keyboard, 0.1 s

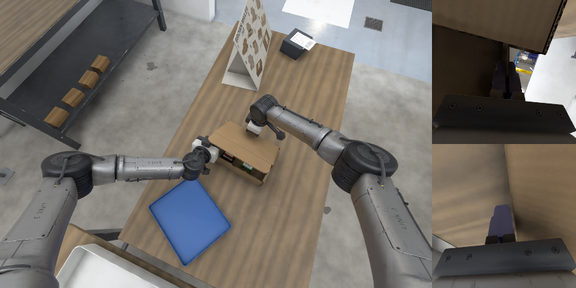R 163 744 364, 0 100 0, -52 0 -85, 0. L 0 695 310, 45 42 79, -88 8 47, 2. Base. Head 3 68. Camera 1618, 0 93 38, 100 0 0

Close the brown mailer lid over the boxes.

R> a1 f4 s1 L> z18
